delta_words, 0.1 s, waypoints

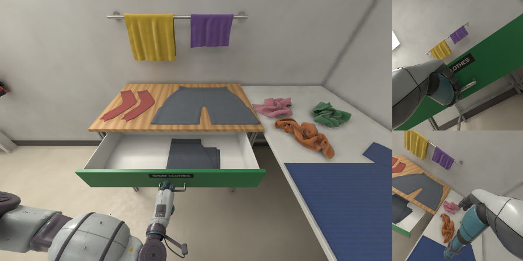R 461 -43 317, 0 100 0, 0 0 100, 119, tips 21 -14 152, 30 130 154, 6 130 155. L -114 639 289, 0 71 70, 0 70 -71, 4, tips 21 -48 152, 28 -72 154, 6 -73 154. Base. Head 0 42. Camera 673, 0 67 74, 100 0 0

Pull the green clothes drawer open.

R near 1t500500500i500500500 L up 1 near 19 tipaway 0 close 4t503473488i500521491m500510495 B501500500 E499500
